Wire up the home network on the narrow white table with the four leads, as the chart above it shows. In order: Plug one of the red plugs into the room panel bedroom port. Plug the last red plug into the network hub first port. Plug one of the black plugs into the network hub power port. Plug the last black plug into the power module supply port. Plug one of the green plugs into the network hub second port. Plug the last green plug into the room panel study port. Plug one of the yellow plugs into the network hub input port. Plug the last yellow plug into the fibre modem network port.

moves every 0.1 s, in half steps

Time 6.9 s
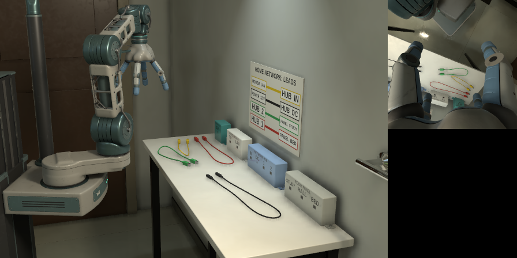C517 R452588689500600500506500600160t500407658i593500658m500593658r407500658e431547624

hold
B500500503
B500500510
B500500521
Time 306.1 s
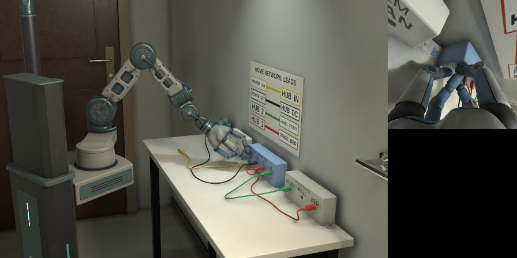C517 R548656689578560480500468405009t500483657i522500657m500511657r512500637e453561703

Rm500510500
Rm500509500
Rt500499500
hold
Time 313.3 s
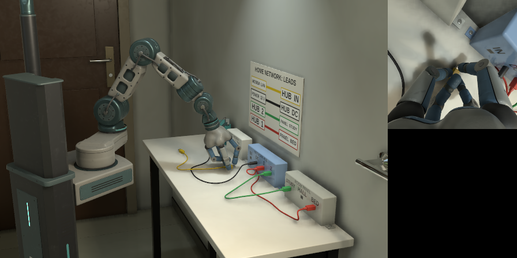C517 R533664688534594506518499402010t500488658i530500657m500517661r512500637e457556692

Rt500500499
Rt500500498
R496506500
Rt500504496
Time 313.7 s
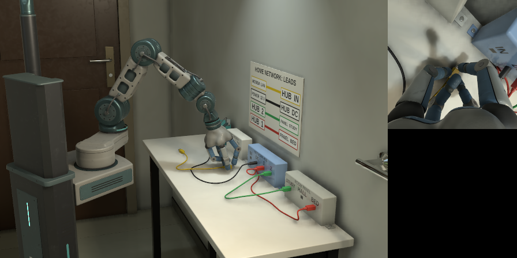C517 R532665687530595505519499402011t500485658i530500657m500515660r512500637e458556692

Rt500507496
Rt500510496
Rt500511497
R498504502500500506500t500509499
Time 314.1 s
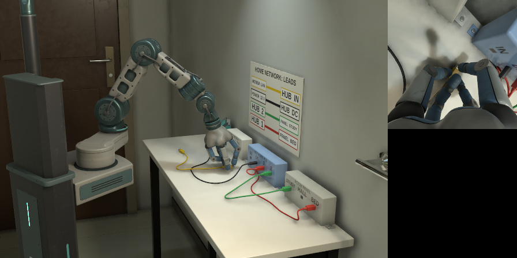C517 R532665687530595505519499402010t500487658i530500657m500516660r512500637e458556692

R500504502500500512500t500509498
R502504500498500516500t500510497
R502504500498500518500t500510495
R502502500498500516500t500510493
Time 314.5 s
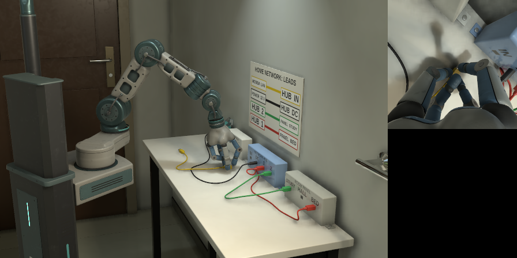C517 R532664688522597504520500402010t500488659i530500657m500517661r512500637e462557693

hold
hold
hold
hold
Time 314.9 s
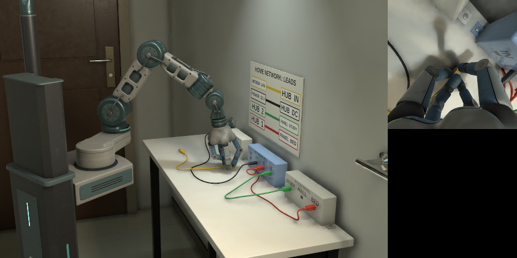C517 R532664688517598503520500402009t500490657i530500657m500518661r512500637e463558693

Rt500493499m500504500
Rm500505500
Rt500493499
Rt500492500m500505500
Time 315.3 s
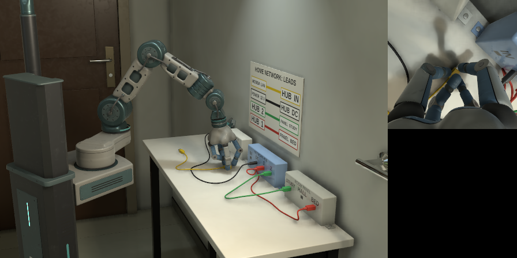C517 R532665688517599503520500402017t500483656i530500657m500520660r512500637e463558693

Rt500497501m500504499
Rm500502499
Rt500502501m500497498
Rm500493497
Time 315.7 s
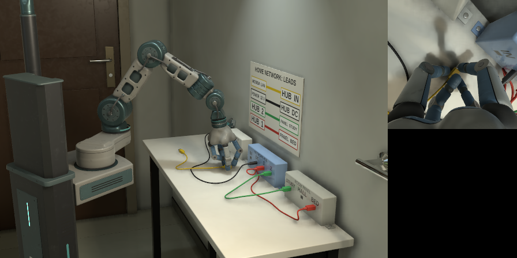C517 R532665688517599503519500402022t500480657i530500657m500522659r512500637e463558692

Rm500494498
Rm500496499
hold
hold
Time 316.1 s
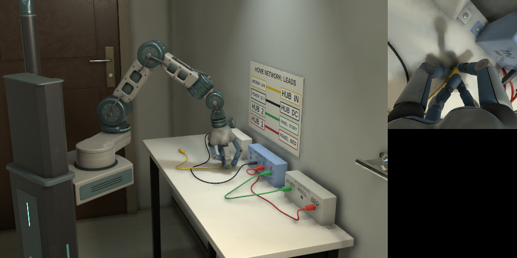C517 R532665688517599504519500402016t500481657i530500657m500516657r512500637e463558692

hold
hold
hold
hold
R500502500500496502500
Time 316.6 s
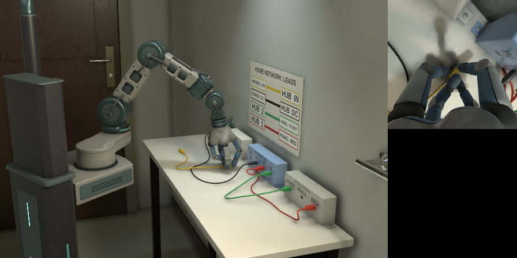C517 R532665688517599504520500402016t500481657i530500657m500516657r512500637e463558692

R500504498498492504500
R502504498498492504500
R502502500500492504500
R500502500
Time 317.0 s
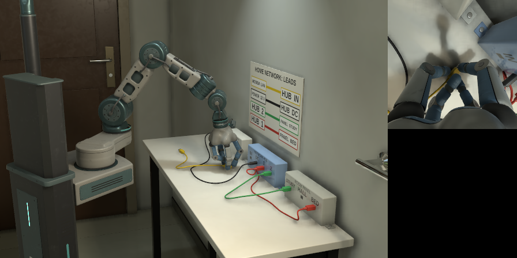C517 R532665687514599504526500403015t500481657i531500657m500516657r512500637e465559692

Ri500500501
hold
hold
Rt500505500m500495500
hold
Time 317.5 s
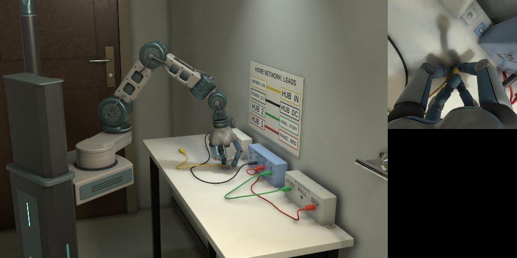C517 R532665687514599504526500403014t500482657i531500658m500515657r512500637e465559692

Rt500505500i500500499m500496500
Rt500507500m500495500
Rt500509499m500494499
Rt500510498
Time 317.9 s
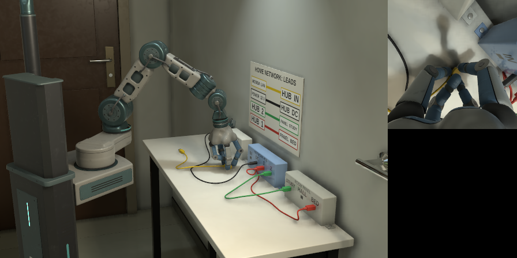C517 R532665688514599504526500403011t500485659i531500657m500514659r512500637e465559692

Rt500511495m500491496
Rt500511493m500489495
Rt500507495
hold
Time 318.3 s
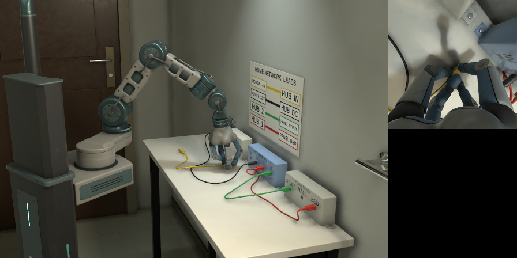C517 R532665688513599504526500403010t500485659i531500657m500514659r512500637e465559692

hold
hold
R500502500502500492500t500502499i500500501m500497498
R498498500504500484500t500503497m500495496
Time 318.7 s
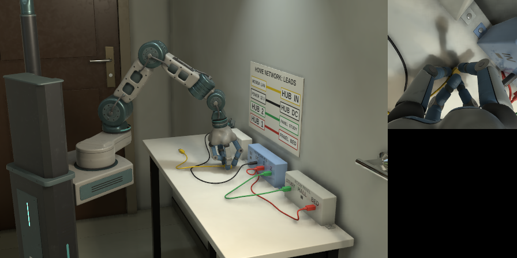C517 R532665688517598505526500403011t500484659i531500657m500514659r512500637e464558692

R496492500506500474500t500505496m500493495
R496486498508500468500t500507495m500490493
R494482498510500466500t500508496m500487493
R494482498510500466500t500509496m500485492
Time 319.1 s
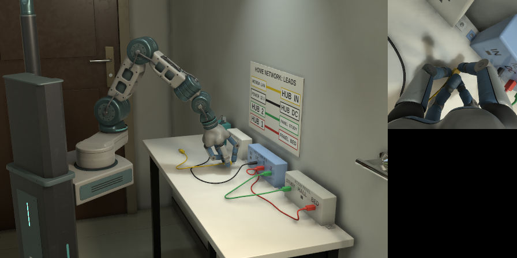C517 R532662687539591511526500403010t500485657i531500658m500514658r512500637e455555691

R494486498508500470500
R496490500506500478500
R498496500502500488500
hold
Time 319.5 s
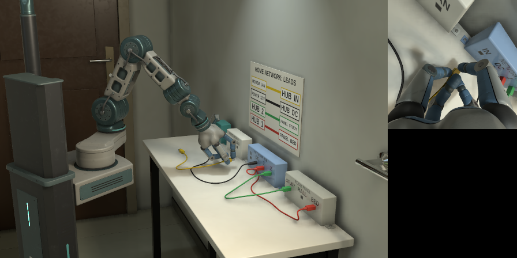C517 R532660687552585513526500403010t500485657i531500658m500514657r512500637e449553689

hold
hold
Rt500502501i487500499m500495500
Rt500503501i490500501m500493500
Rt500504501i490500501m500490499
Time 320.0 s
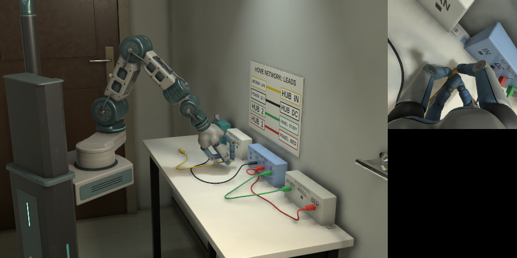C517 R532660687552585513526500403011t500484659i524500658m500515659r512500637e449553689

Rt500506499i489500500m500487497
Rt500508496i490500498m500485493
Rt500510493i492500496m500488492
hold
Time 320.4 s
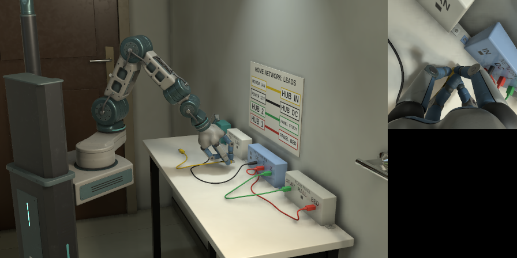C517 R532660687552585513526500403010t500484659i518500659m500513660r511500637e449553689

Rt500502498i505500498m500499497
Rt500503498i510500499m500498496
Rt500504498i510500499m500496496
Rt500505497i508500499m500492494
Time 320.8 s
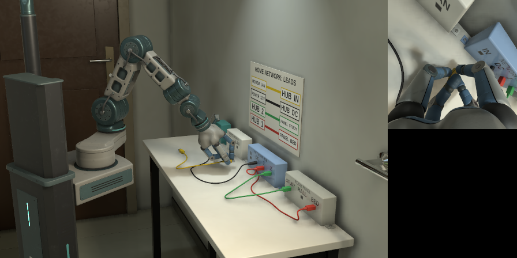C517 R532660687552585513526500403011t500485658i525500657m500516658r512500637e449553689

Rt500506497i499500500m500488494
Ri495500500m500485493
R502498500
R508498498
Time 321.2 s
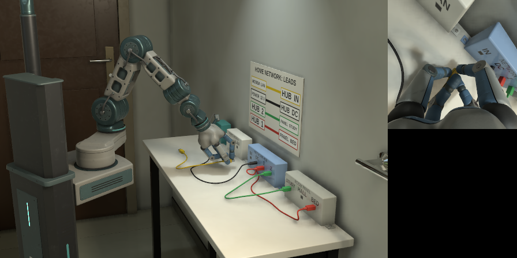C517 R532660687552585513526500403010t500485657i524500657m500514658r512500637e449553689

R514494494502498498500
R522490490502496496500
R530488488502494494500
R538488492502494494500
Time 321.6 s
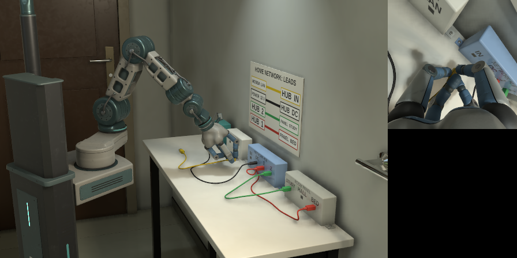C517 R536658686553583516528500404010t500485658i523500657m500514658r512500637e452554688

R538492492502496496500
R532494496
R524498498500498498500
R516500502
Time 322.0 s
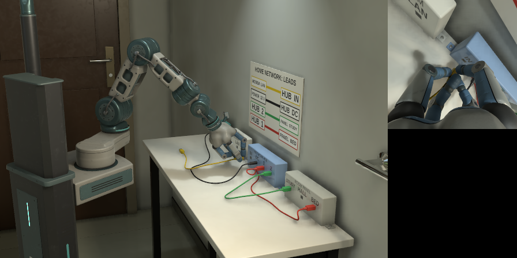C517 R543656685554582518531500405010t500485658i523500657m500514658r512500637e456555686

R510502500500500498500
R504502500
hold
hold
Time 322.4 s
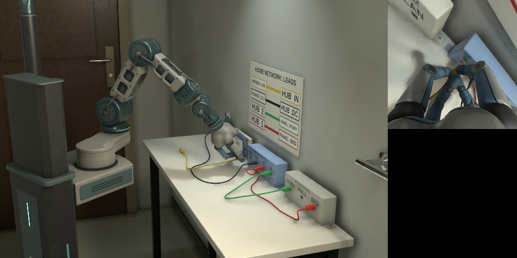C517 R545657685555582518531500405010t500485658i523500657m500514658r512500637e457556686

R502500502500498498500
R506500504498496496500
R508500504498496496500
R508500502498496496500
